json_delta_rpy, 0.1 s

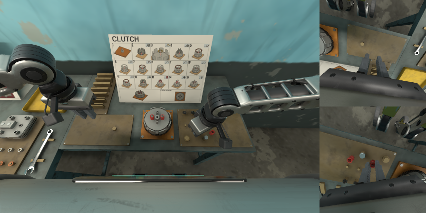R 275 -156 45, 0 0 -100, -46 89 0, 15. L 305 249 133, 0 0 -100, 1 100 0, 22. Base. Head 0 57. Camera 110 0 493, 54 0 -84, 0 -100 0

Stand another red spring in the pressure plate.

{"right": {"position": {"x": 2.7, "y": 15.1, "z": 9.0}, "rotation": {"roll": 0.0, "pitch": -0.1, "yaw": -2.8}, "grip": 0.00}}
